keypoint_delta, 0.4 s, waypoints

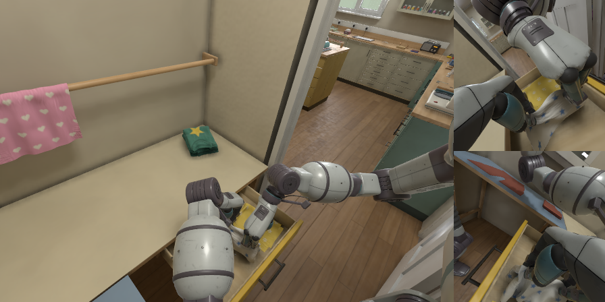R 176 713 416, 0 100 0, -69 0 -72, 0, tips 18 44 153, 30 61 154, 9 62 155. L 89 715 497, 0 100 0, -69 0 -72, 0, tips 23 -47 154, 30 -66 155, 6 -60 154. Base. Camera 1526, 7 61 79, 99 -12 0

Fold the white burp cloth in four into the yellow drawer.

R476504474499501500499500500t508539483i498475487m497488493 L476504474499500499499500499t503459481i498527487m501511494 B500500500
